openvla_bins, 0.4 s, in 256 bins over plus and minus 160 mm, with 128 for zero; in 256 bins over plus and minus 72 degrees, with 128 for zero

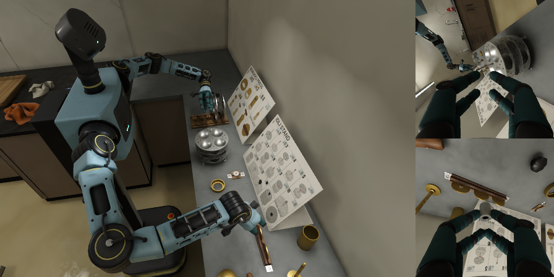R 158 282 801, 41 44 80, -56 -57 60, 13, tips 19 -14 130, 19 16 131, -19 6 128, -19 -6 128. L -6 -163 1244, 5 88 -46, 31 43 85, 14, tips 19 15 131, 19 -15 131, -19 -16 131, -19 16 131. Base. Camera 945, -5 -72 -69

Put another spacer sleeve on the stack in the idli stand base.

106 61 157 128 117 117 0 128 128 128 128 128 128 128 128 128 128 128 128 133 105 128 147 150 130 33 128 128 128 128 128 128 128 128 128 128 128 128 128 128 128
